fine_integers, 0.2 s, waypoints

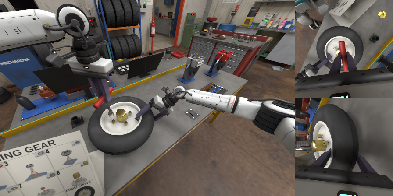R 497 18 877, -9 70 -71, 9 -71 -70, 94. L 456 180 1082, 1 2 -100, 26 97 2, 21. Base. Head 0 43. Camera 153 0 1366, 73 0 -68, 0 -100 0
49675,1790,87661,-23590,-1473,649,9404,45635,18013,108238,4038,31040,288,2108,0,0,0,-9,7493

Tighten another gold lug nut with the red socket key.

49676,1791,87655,-23584,-1491,627,8410,46738,16410,109838,1591,31276,301,0,-1,-5,-1,-12,7484
